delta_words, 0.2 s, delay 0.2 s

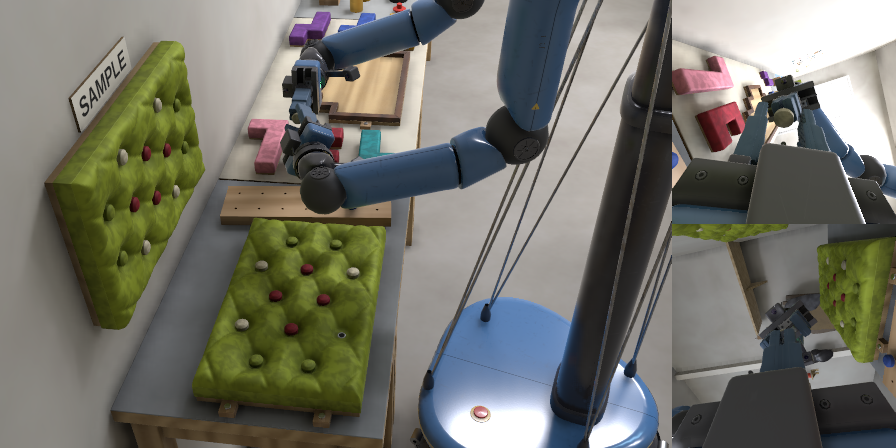R -94 691 1194, -15 0 -99, 0 100 0, 3. L -91 691 1163, -22 -1 98, 49 -86 10, 36. Base. Camera 886, -2 63 78, 100 3 0

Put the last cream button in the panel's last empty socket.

R right 0 close 3 L right 0 close 36 B500500500
